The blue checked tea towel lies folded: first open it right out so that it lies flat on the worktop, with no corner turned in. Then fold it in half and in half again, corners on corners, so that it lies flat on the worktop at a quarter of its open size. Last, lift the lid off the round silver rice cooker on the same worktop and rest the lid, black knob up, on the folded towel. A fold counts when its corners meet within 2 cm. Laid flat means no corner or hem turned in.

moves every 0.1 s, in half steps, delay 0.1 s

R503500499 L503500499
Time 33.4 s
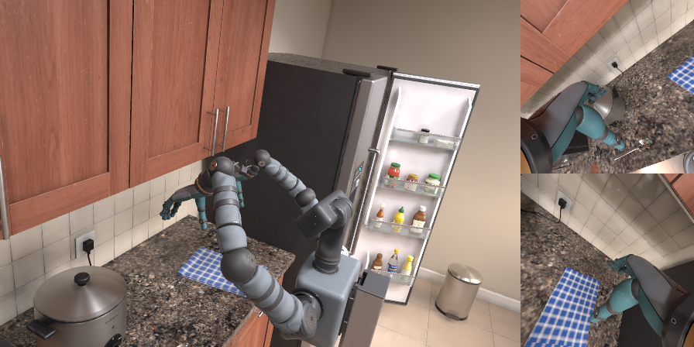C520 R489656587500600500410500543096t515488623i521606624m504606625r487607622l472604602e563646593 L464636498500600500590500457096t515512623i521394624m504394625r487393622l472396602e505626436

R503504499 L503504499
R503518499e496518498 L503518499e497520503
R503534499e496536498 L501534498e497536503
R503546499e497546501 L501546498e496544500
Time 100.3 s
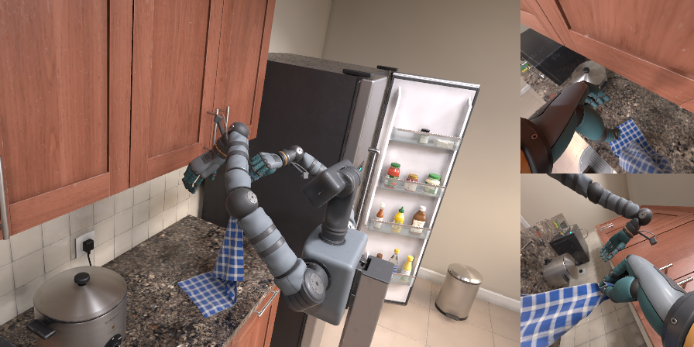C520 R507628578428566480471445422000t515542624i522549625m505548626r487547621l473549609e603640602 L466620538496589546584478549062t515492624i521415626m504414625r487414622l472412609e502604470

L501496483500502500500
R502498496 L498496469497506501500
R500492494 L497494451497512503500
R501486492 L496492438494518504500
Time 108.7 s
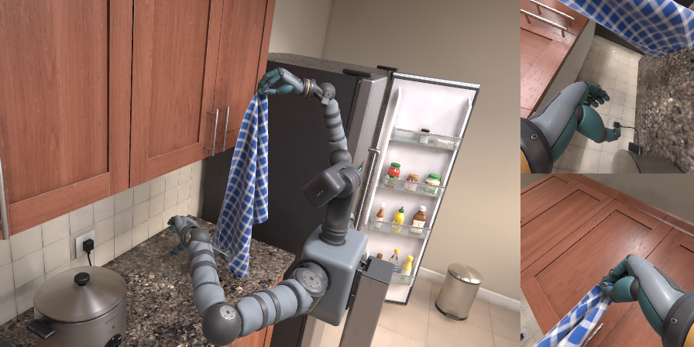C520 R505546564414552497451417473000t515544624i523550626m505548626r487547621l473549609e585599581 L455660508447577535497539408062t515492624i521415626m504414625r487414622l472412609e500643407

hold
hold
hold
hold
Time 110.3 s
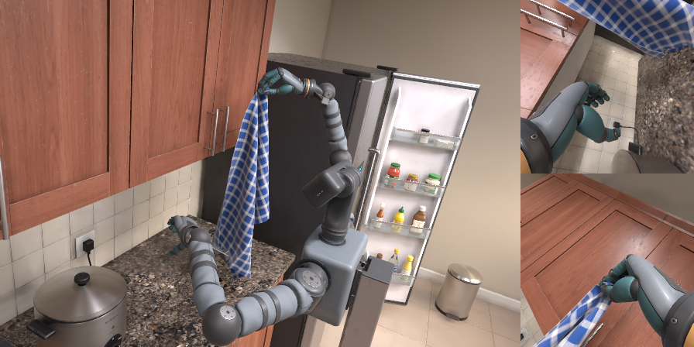C520 R505546564414552497451417473000t515544624i523550626m505548626r487547621l473549609e585599581 L455660508447577535497539408062t515492624i521415626m504414625r487414622l472412609e500643407

hold
hold
hold
hold
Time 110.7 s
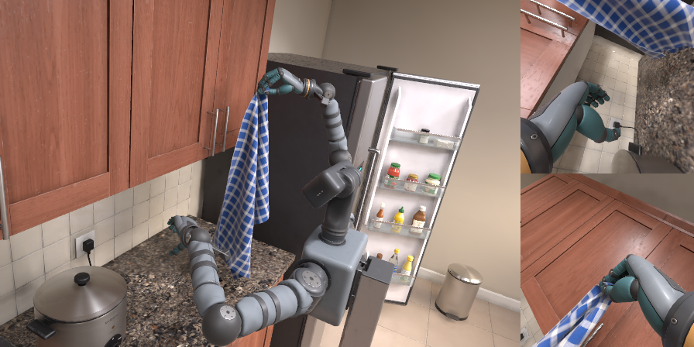C520 R505546564414552497451417473000t515544624i523550626m505548626r487547621l473549609e585599581 L455660508447577535497539408062t515492624i521415626m504414625r487414622l472412609e500643407

hold
hold
hold
hold
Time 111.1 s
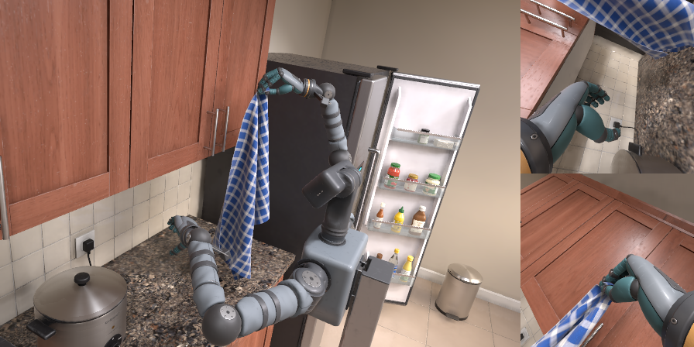C520 R505546564414552497451417473000t515544624i523550626m505548626r487547621l473549609e585599581 L455660508447577535497539408062t515492624i521415626m504414625r487414622l472412609e500643407

hold
hold
hold
L508502506503492488500
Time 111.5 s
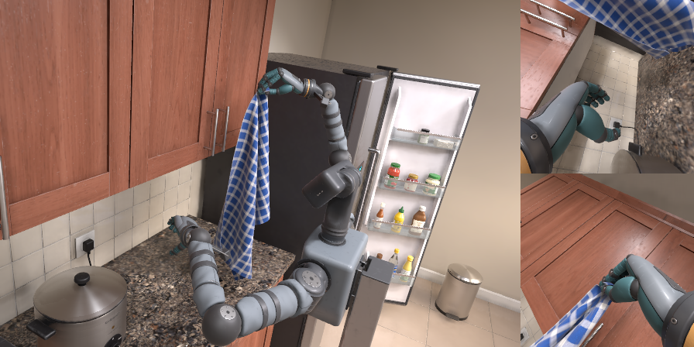C520 R505546564414552497451417473000t515544624i523550626m505548626r487547621l473549609e585599581 L455660508447577535497539408062t515492624i521415626m504414625r487414622l472412609e500643407

L514506512504482476500
L515506517505480472500
L515506517505480472500
L515506515505480472500
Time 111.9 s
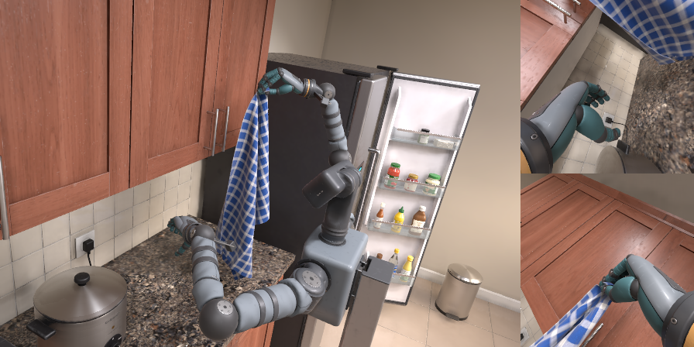C520 R505546564414552497451417473000t515544624i523550626m505548626r487547621l473549609e585599581 L457662510457585531515541410062t515492624i521415626m504414625r487414622l472412609e498642409

L515506515505480472500
L515508515505482472500
L514508514505482472500e487486521
L514508514506480470500
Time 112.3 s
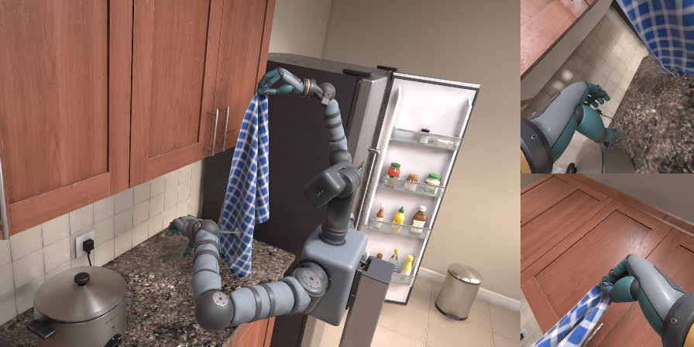C520 R505546564414552497451417473000t515544624i523550626m505548626r487547621l473549609e585599581 L461664514472591529536539415062t515492624i521415626m504414625r487414622l472412609e495640413

L515508515506480470500
L514510514503480471500
L514508514505480472500
L514508514505482472500
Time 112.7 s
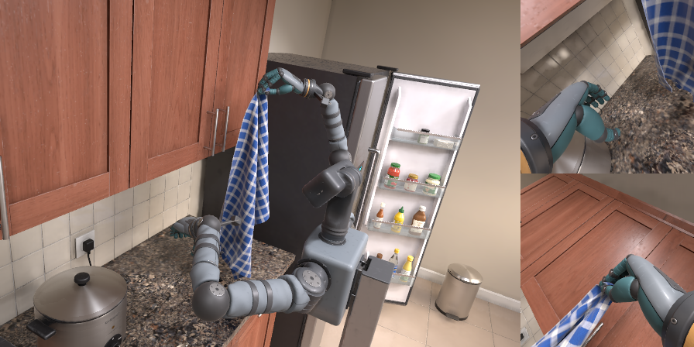C520 R505546564414552497451417473000t515544624i523550626m505548626r487547621l473549609e586599581 L464666517488595530557531424062t515492624i521415626m504414625r487414622l472412609e492638417

L514508512505482472500
L514508512505480472500
L514508514505480472500
L515510515511482474500
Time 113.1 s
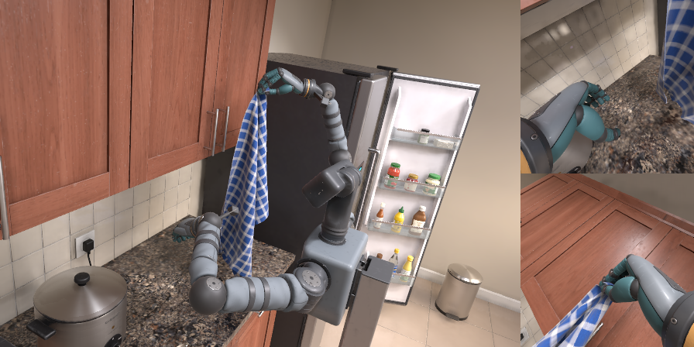C520 R505546564414552497451417473000t515544624i523550626m505548626r487547621l473549609e586599581 L468668521507594533575517436062t515492624i521415626m504414625r487414622l472412609e490637422

L516512513519482480500
L517514511523482486500
L520514510526482489500
L521516513527482487500e501518492
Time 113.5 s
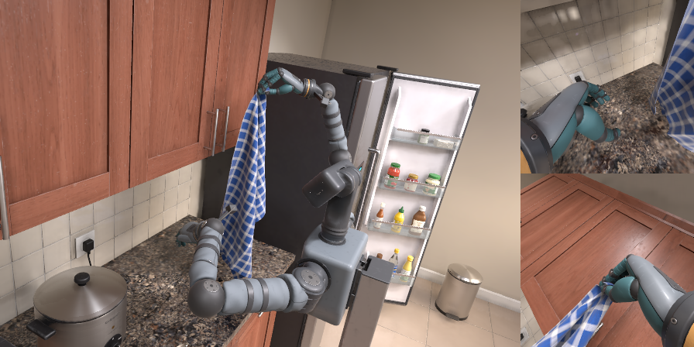C520 R505546564414552497451417473000t515544624i523550626m505548626r487547621l473549609e586599581 L471671525513586550585517450062t515492624i521415626m504414625r487414622l472412609e490641421

L521516513527482487500
L520516515529480488500
L520514515529480488500
L520516515527482487500
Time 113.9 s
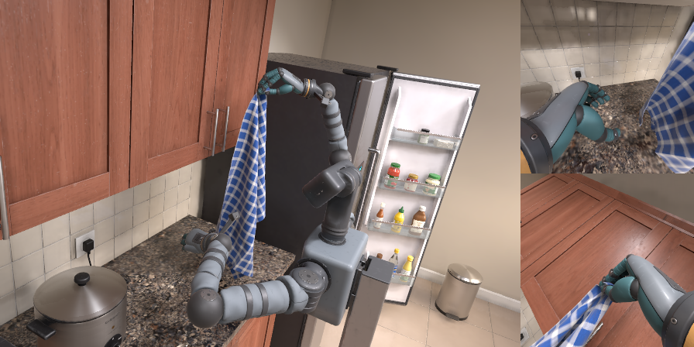C520 R505546564414552497451417473000t515544624i523550626m505548626r487547621l473549609e586599581 L475674529512572568593517466062t515492624i521415626m504414625r487414622l472412609e490647420

L520516515529482488500
L522516516529482488500
L520514515529482488500
L520514515529482488500
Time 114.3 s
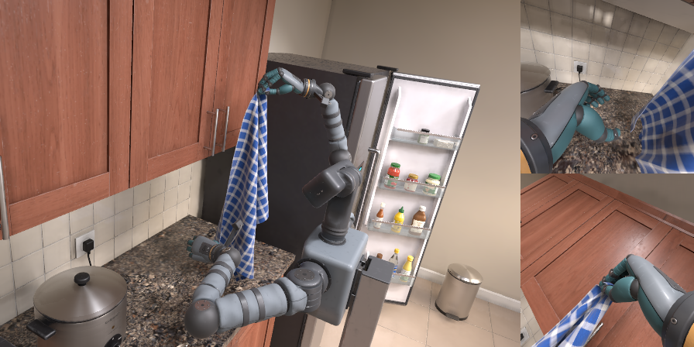C520 R505546564415552497451417473000t515544624i523550626m505548626r487547621l473549609e586599581 L479677532508557581597514480062t515492624i521415626m504414625r487414622l472412609e489654422

L520516515527480487500e493550527
L522516516529480488500e495554533
L524516516529482488500e502566536
L524516516529482488500e511578537
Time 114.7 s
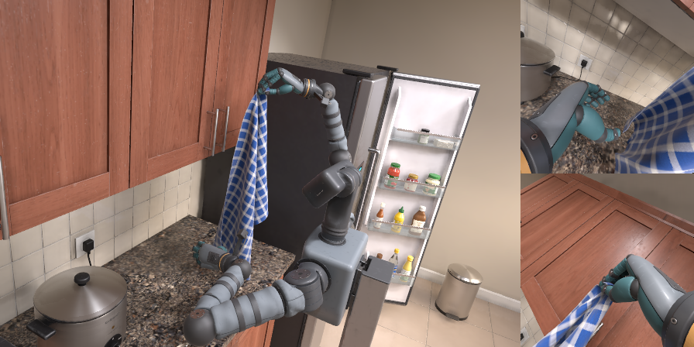C520 R505546564414552497451417473000t515544624i523550626m505548626r487547621l473549609e585599581 L483680537499536593600506499062t515492624i521415626m504414625r487414622l472412609e488670430

L520514515526484489500e520578536
L511508509516490494500
L504502502505496498500
hold
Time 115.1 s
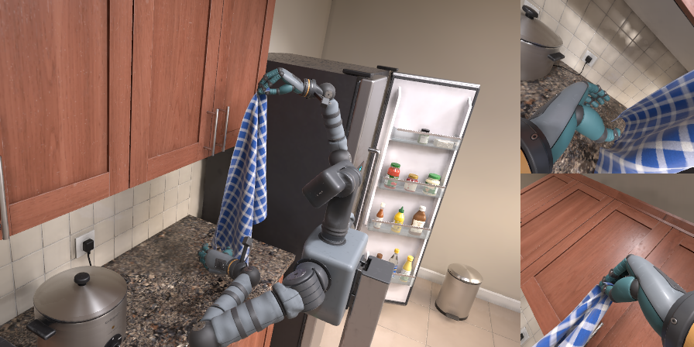C520 R505546564414552497451417473000t515544624i523550626m505548626r487547621l473549609e585599581 L485682539493524597600500507062t515492624i521415626m504414625r487414622l472412609e491681434

L502500496
hold
hold
hold
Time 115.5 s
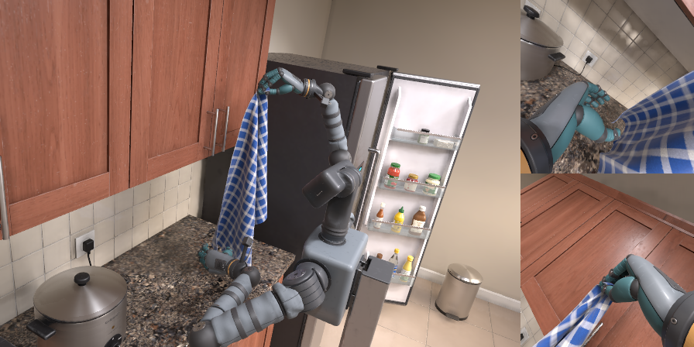C520 R505546564414552497451417473000t515544624i523550626m505548626r487547621l473549609e585599581 L485682539493524597600500508062t515492624i521415626m504414625r487414622l472412609e491681434

hold
hold
hold
hold
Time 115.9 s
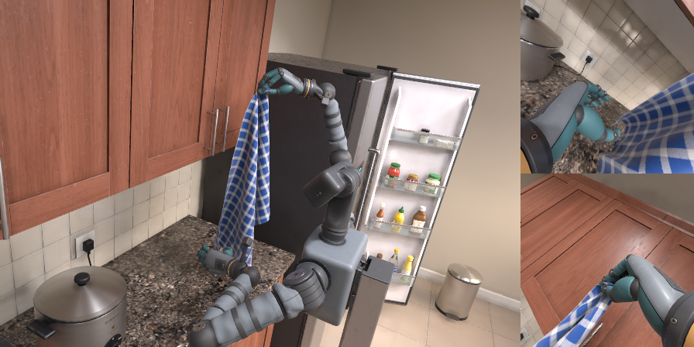C520 R505546564414552497451417473000t515544624i523550626m505548626r487547621l473549609e585599581 L485682539493524597600500508062t515492624i521415626m504414625r487414622l472412609e491681434

hold
hold
hold
hold
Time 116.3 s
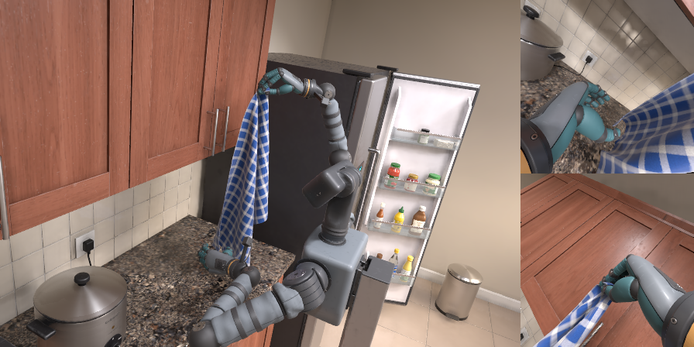C520 R505546564414552497451417473000t515544624i523550626m505548626r487547621l473549609e585599581 L485682539493524597600500508062t515492624i521415626m504414625r487414622l472412609e491681434

hold
hold
hold
hold
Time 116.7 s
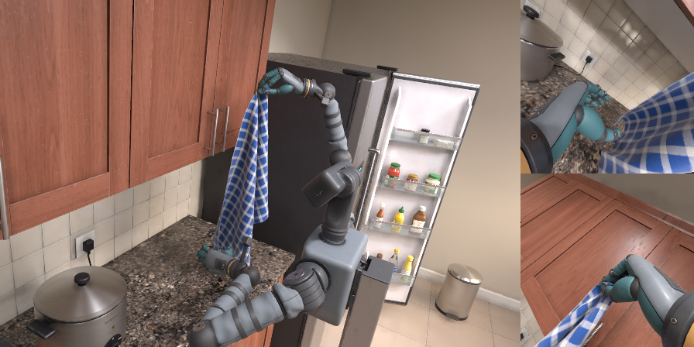C520 R505546564414552497451417473000t515544624i523550626m505548626r487547621l473549609e585599581 L485682539493524597600500508062t515492624i521415626m504414625r487414622l472412609e491681434

hold
hold
hold
hold
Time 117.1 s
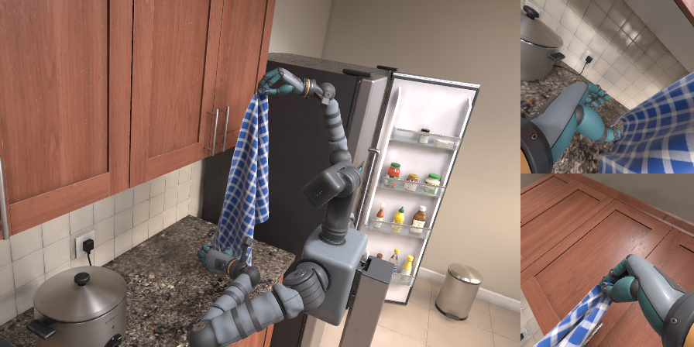C520 R505546564414552497451417473000t515544624i523550626m505548626r487547621l473549609e585599581 L485682539493524597600500508062t515492624i521415626m504414625r487414622l472412609e491681434

hold
hold
hold
hold
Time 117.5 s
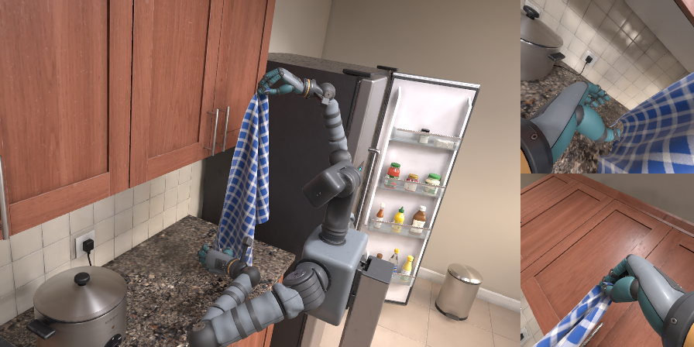C520 R505546564414552497451417473000t515544624i523550626m505548626r487547621l473549609e585599581 L485682539493524597600500508062t515492624i521415626m504414625r487414622l472412609e491681434

hold
hold
hold
hold
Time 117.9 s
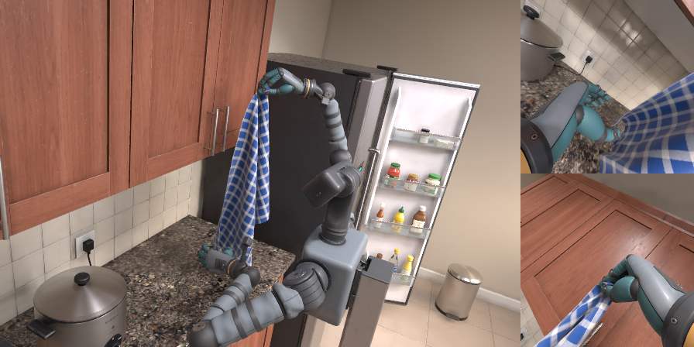C520 R505546564414552497451417473000t515544624i523550626m505548626r487547621l473549609e585599581 L485682539493524597600500508062t515492624i521415626m504414625r487414622l472412609e491681434

L500504515e506518522
L499508534502498501500e509536541
L498510542502496501500e512540548
L498510540502496501500e515538547
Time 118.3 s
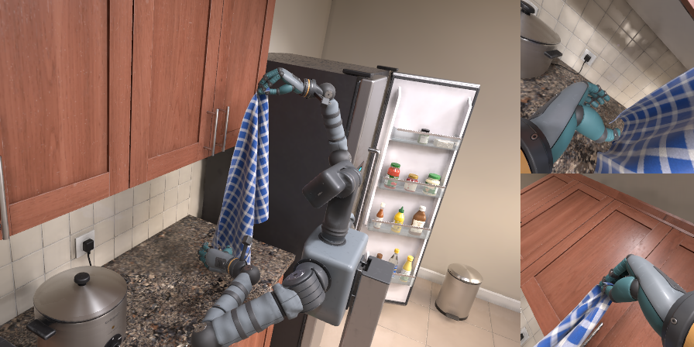C520 R505546564414552497451417473000t515544624i523550626m505548626r487547621l473549609e585599581 L485683546491524597600500509062t515492624i521415626m504414625r487414622l472412609e492687441

L499510539502496501500e518538544
L499508539502496501500e520534545
L497508538e516524544
L498508536500496500500e509512541
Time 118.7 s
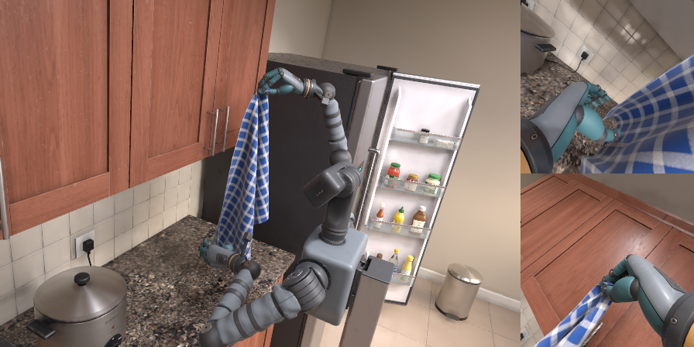C520 R505546564414552497451417473000t515544624i523550626m505548626r487547621l473549609e585599581 L484685554489523597599500511062t515492624i521415626m504414625r487414622l472412609e496693449

L498506521
hold
hold
L502498494
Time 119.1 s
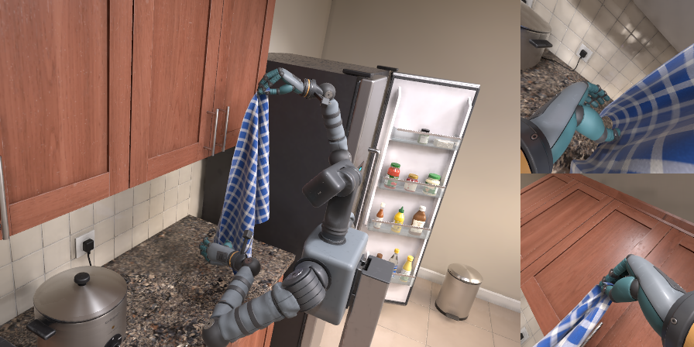C520 R505546564414552497451417473000t515544624i523550626m505548626r487547621l473549609e586599581 L484687558487523597599500513062t515492624i521415626m504414625r487414622l472412609e497695454

hold
hold
L502498496
L500498496
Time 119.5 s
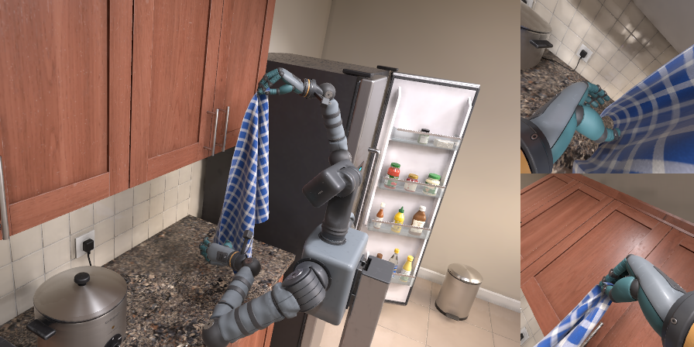C520 R505546564414552497451417473000t515544624i523550626m505548626r487547621l473549609e586599581 L484687558487523597599500513062t515492624i521415626m504414625r487414622l472412609e497695454

hold
hold
hold
hold
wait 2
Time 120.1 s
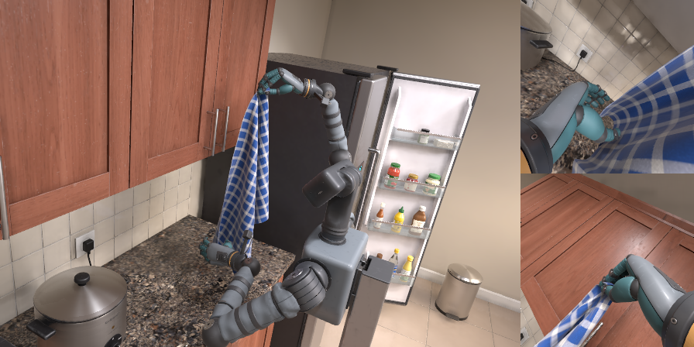C520 R505546564414552497451417473000t515544624i523550626m505548626r487547621l473549609e586599581 L483686558487523597599500513062t515492624i521415626m504414625r487414622l472412609e497694454

hold
Lt500495500i500503500m500505500r500505500l500506500
hold
Lt500495500i500504500m500505500r500505500l500505500
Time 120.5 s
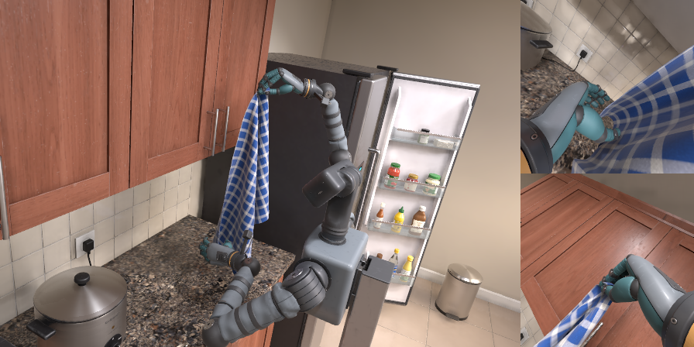C520 R505546564414552497451417473000t515544624i523550626m505548626r487547621l473549609e586599581 L483686558487523597599500513058t515490624i521416626m504417625r487417622l472416609e497694454

Lt500496500i500504500m500505500r500505500l500505500
Lt500496500i500504500m500505500r500505500l500506500
Lt500496500i500505500m500505500r500505500
Lt500496500i500505500m500505500r500506500l500505500
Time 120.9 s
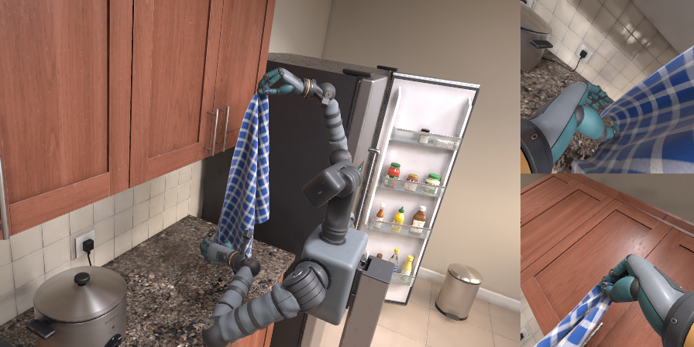C520 R505546564414552497451417473000t515544624i523550626m505548626r487547621l473549609e586599581 L483686558487523597599500513049t515485624i521420626m504422625r487422622l472421609e497694454

Lt500496500i500506500m500505500r500506500l500506500
Lt500496500i500506500m500505500r500506500
Lt500496500i500507500m500505500r500506500l501505500
Lt500496500i500507500m500505500r500506500l501505500
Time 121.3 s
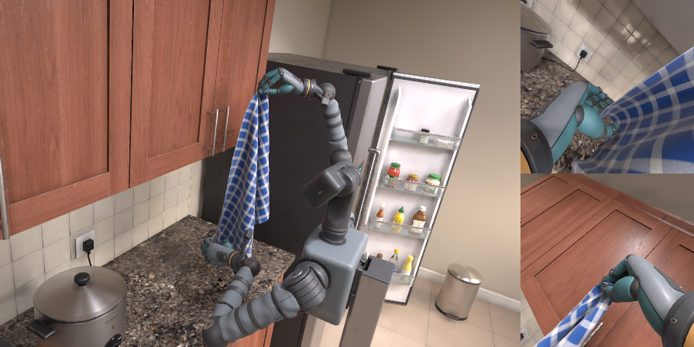C520 R505546564414552497451417473000t515544624i523550626m505548626r487547621l473549609e586599581 L483686558487523597599500513038t515481624i521427626m504428625r487429622l472428609e497695454

Lt500495500i500507500m500505500r500506500l500505500
Lt500495500i500507500m500505500r500506500l500505500
Lt499495500i500507500m500505500r500506500l500505500
Lt499495500i500507500m500505500r500506500l500505500
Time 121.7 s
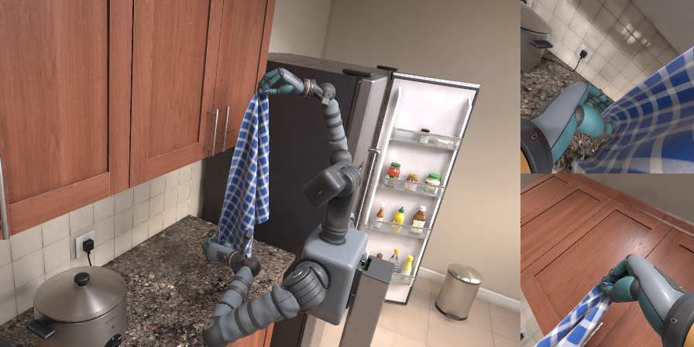C520 R505546564414552497451417473000t515544624i523550626m505548626r487547621l473549609e586599581 L483686558487523597599500513023t516475625i521437626m504435625r487438622l472435609e497695454

Lt500495500i500507500m500505500r500506500l500505500
Lt500495500i500507499m500505500r500506500l500505500
Lt500495500i500507499m500505500r500506499l500505500
Lt500494500i500507499m500505500r500506499l500505500
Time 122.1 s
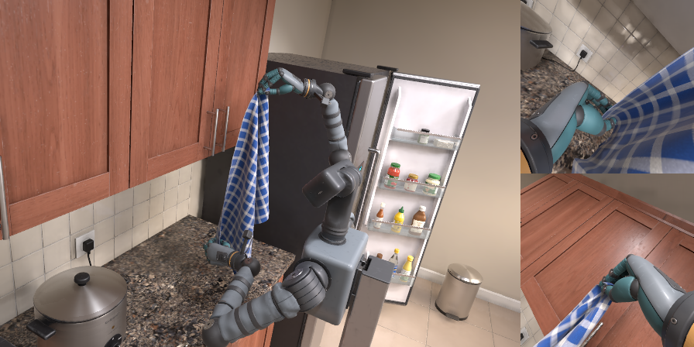C520 R505546564414552497451417473000t515544624i523550626m505548626r487547621l473549609e586599581 L483686558487523597599500513010t515469625i521446626m504442626r487445622l472441609e497695454

Lt500494500m500505500r500506500l500505500
Lt500494500i500505499m500505500r500505500l500505500
Lt500494500m500506500l500505500
Lt500493500m500506500l501504500
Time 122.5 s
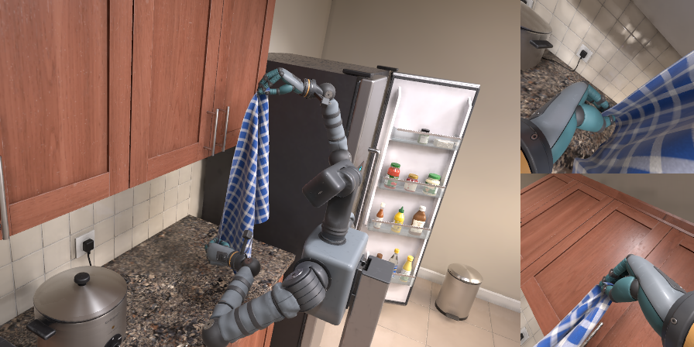C520 R505546564414552497451417473000t515544624i523550626m505548626r487547621l473549609e586599581 L483686558487523597599500513000t515464625i521450626m504448626r487452622l472448609e497695454

Lt500491499m500505500
Lt502481493i499510496m500504497
Lt504466484i497519491m501509494
Lt506455474i496525487m501512492
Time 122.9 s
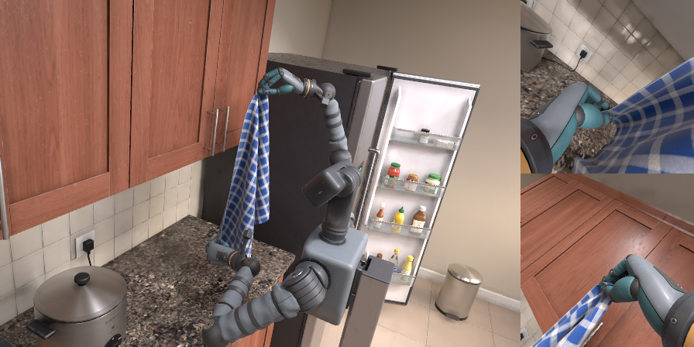C520 R505546564414552497451417473000t515544624i523550626m505548626r487547621l473549609e586599581 L483686558487523597599500513000t514462626i522450626m504451626r487453621l473451609e497694454

hold
Lt507459476
hold
hold
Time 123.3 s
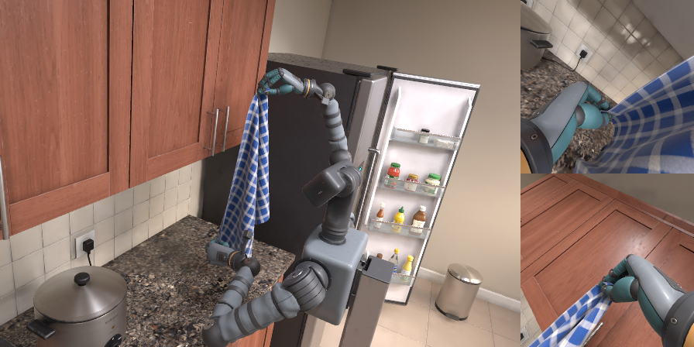C520 R505546564414552497451417473000t515544624i523550626m505548626r487547621l473549609e586599581 L483686558487523597599500513000t513459625i522451625m505450626r487453621l473451609e497694454

L502500496
hold
hold
hold
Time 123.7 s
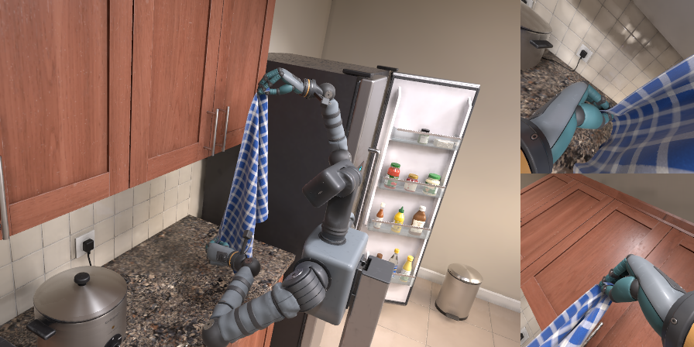C520 R505546564414552497451417473000t515544624i523550626m505548626r487547621l473549609e586599581 L483686558487523597599500513000t513459625i522451625m505450626r487453621l473451609e497695454

hold
hold
hold
hold
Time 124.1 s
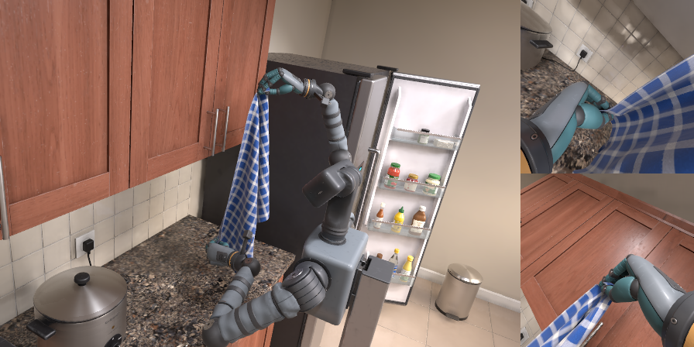C520 R505546564414552497451417473000t515544624i523550626m505548626r487547621l473549609e586599581 L483686558487523597599500513000t513459625i522451625m505450626r487453621l473451609e497695454

hold
hold
hold
hold
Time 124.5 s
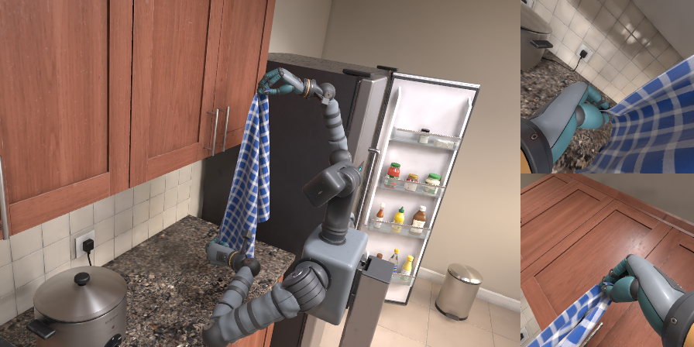C520 R505546564414552497451417473000t515544624i523550626m505548626r487547621l473549609e586599581 L483686558487523597599500513000t513459625i522451625m505450626r487453621l473451609e497695454

hold
hold
hold
hold
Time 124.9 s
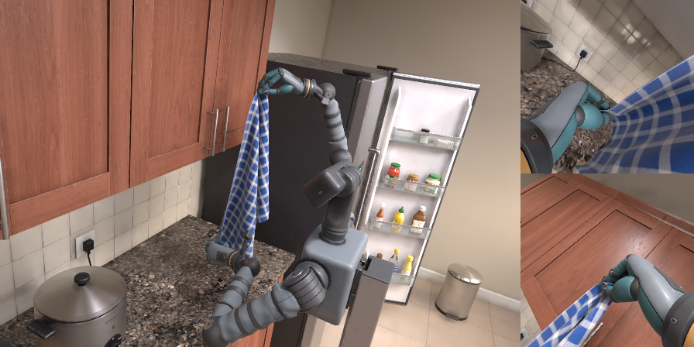C520 R505546564414552497451417473000t515544624i523550626m505548626r487547621l473549609e586599581 L483686558487523597599500513000t513459625i522451625m505450626r487453621l473451609e497695454

hold
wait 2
R516502518493508495500e498504504 L496464472488502502500
R529504540487516490500e500508506 L494428448474504504500
R535504547485518489500e502506505 L495416439467506506500
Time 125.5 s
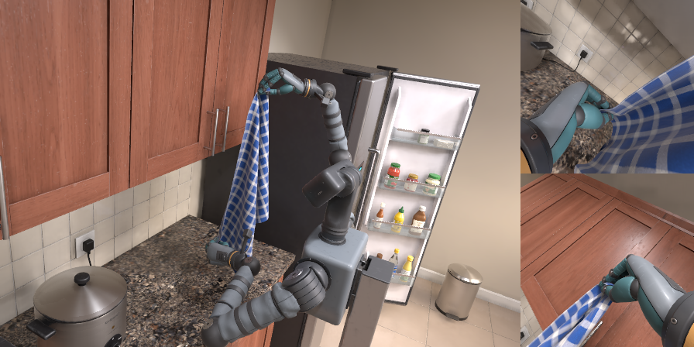C520 R507546568416554499448418478000t515544624i523550626m505548626r487547621l473549609e586600582 L483681554488529595599502512000t513458624i522451625m505450626r487453621l473451609e492688451

R535506547487518490500e505504504 L495418439465506505500
R536508548487518490500e507504505 L494418441465506505500
R538512548485518489500e507506505 L498418443467506506500
R541518547486518492500e511512511 L502416444469504511500
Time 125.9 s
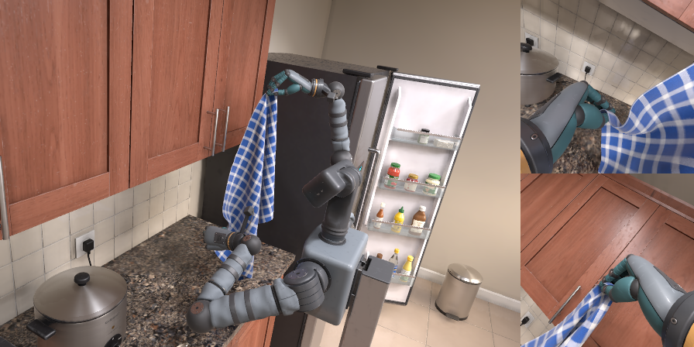C520 R515548579420560503440420495000t515544624i523551626m505548626r487547621l473549609e588601583 L481664541490551585599509506000t513458624i522451625m505450626r487453621l473451609e484670448

R541522547488518493500e511518515 L508416445470502516500
R544526546488518493500e514522519 L509416447471502518500e489410495
R545530547488518493500e518522520 L511416448471502518500e498396480
R545530547488518493500e516524520 L511418448471502518500e508384464
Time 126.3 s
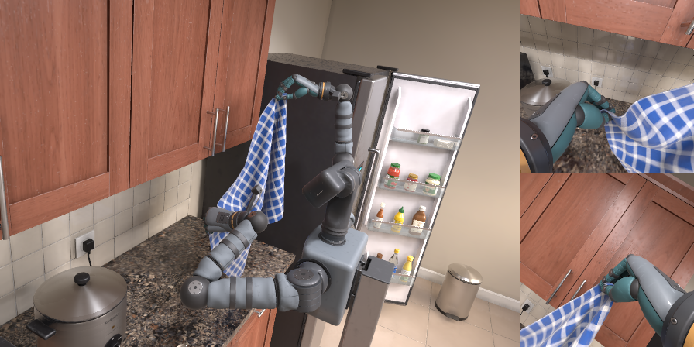C520 R523553589424564507436423510000t515545623i523551626m505547626r487547621l473549609e591604586 L482649530485566574598520502000t513458624i522451625m505450626r487453621l473451609e481655447

R546530545488516493500e515522517 L511416448471502518500e522386457
R546530545487516495500 L510416446472502516500e534396456
R544530544487518495500 L512416446473502517500e543406455
R543530542488518493500e511518511 L514420452473502517500e549414460
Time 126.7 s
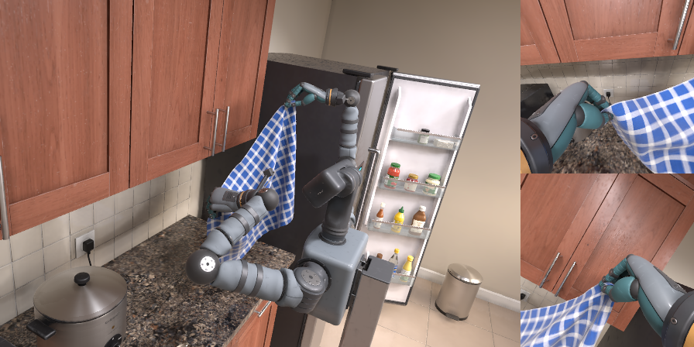C520 R534561602428569510436429528000t516545623i523551626m505547625r487547621l473549609e597611591 L483629517475579556594534494000t513457624i522451625m505449626r487453621l473451609e488626436

R541530537490516494500e506518511 L517424455475502518500e551424465
R538530533489514495500 L519428460480502518500e551438471
R538528529488514497500i495475487 L523434466483502515500e549448477
R538528524490514498500 L526438468484502513500e543456485
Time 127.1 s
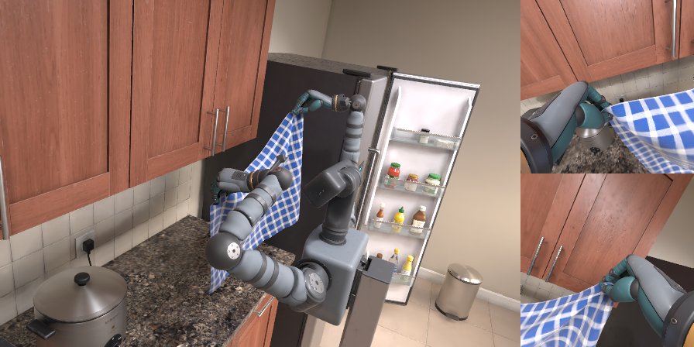C520 R542567610432572512437434540000t516545623i523551626m505547625r487547621l473549609e598614593 L486614509466584543589543486000t513457624i522451625m505449626r487453621l473451609e496614430

R538528522490514498500 L528438468486502514500e535464495
R536528522490514498500 L528438470486504514500e527470503
R536528522490512498500 L528440470486504514500e526472506
R535528521490512498500 L528440470484502513500e527472507
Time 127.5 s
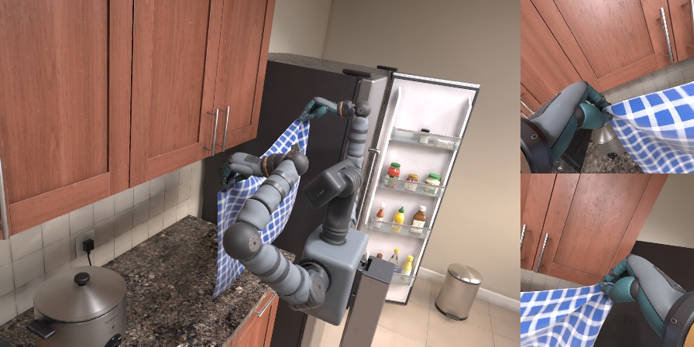C520 R551575617434574513441439553000t516545623i523552626m505547625r487547621l473549609e604620595 L492599501458585533584550478000t513457624i522451625m505449626r487453621l473451609e506604429

R535528519490514498500 L528440470484502513500
R536528522489514500500 L528440470486502514500
R535526519491512501500 L526446470486502514500
R523516512496508500500 L517468481
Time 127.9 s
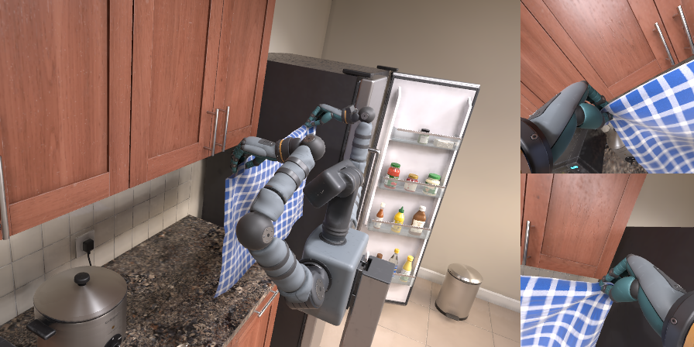C520 R559582622436576514447443563000t516545623i523552626m505547625r487547621l473549609e607625597 L498586495450583523578555470000t513457624i522451625m505449626r487453621l473451609e513598431

L505488489498500504500
hold
hold
L499502493
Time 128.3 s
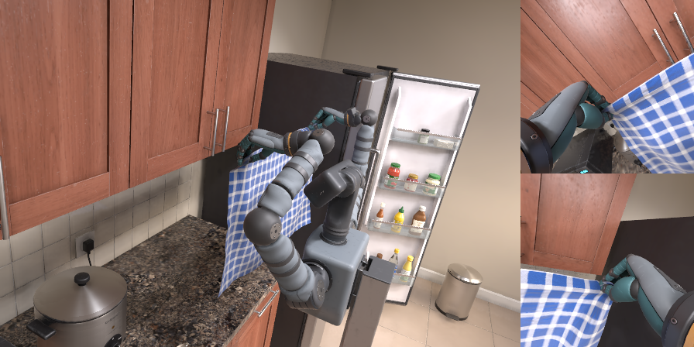C520 R561583623436576514448444565000t516545623i523552626m505547625r487547621l473549609e608626597 L499583494448583522576556468000t513457624i522451625m505449626r487453621l473451609e513597431

hold
R504502500 L500504494500500500500
R504510500e496510500 L499512493e499514497
R503522499e496522500 L497524492e499526497
